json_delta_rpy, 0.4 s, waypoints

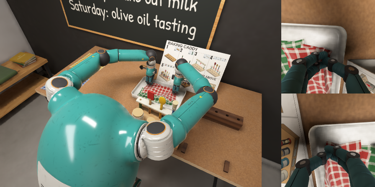R 633 -135 29, 9 0 -100, -99 -4 -9, 0, tips 0 1 142, 12 0 142, -12 11 147. L 626 60 31, 9 0 -100, 100 3 9, 0, tips 0 -5 140, 12 -9 145, -12 -6 144. Base. Camera -195 -326 828, 61 35 -71, 50 -87 0

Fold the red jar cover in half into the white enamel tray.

{"right": {"position": {"x": -6.8, "y": -0.6, "z": 15.1}, "thumb": {"thumb_x": 0.0, "thumb_y": 18.3, "thumb_z": -12.2}, "index": {"index_x": 0.0, "index_y": -10.1, "index_z": -5.5}, "middle": {"middle_x": 0.0, "middle_y": -23.4, "middle_z": -11.8}}, "left": {"position": {"x": -5.4, "y": -0.2, "z": 16.0}, "thumb": {"thumb_x": 0.0, "thumb_y": -16.3, "thumb_z": -11.5}, "index": {"index_x": 0.0, "index_y": 16.5, "index_z": -8.6}, "middle": {"middle_x": 0.0, "middle_y": 14.4, "middle_z": -7.6}}, "base": {"forward": 0.0, "left": 0.1, "turn_left": 0.0}}
